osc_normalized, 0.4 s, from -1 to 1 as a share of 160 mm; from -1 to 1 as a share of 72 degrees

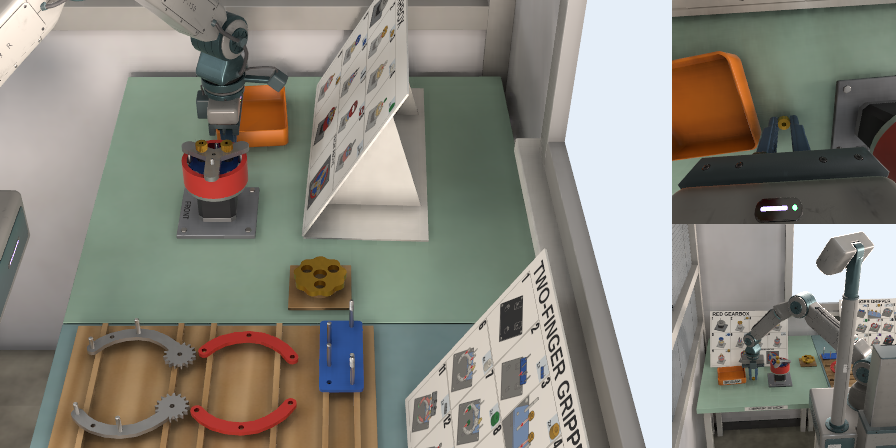R 438 462 15, 1 0 -100, 1 -100 0, 17. Base. Camera 631 -1023 1104, -1 77 -64, 100 1 0

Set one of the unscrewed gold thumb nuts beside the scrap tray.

[0.000, 0.002, -0.014, 0.000, 0.000, -0.002, 0.49, 0.000, 0.000, 0.000]
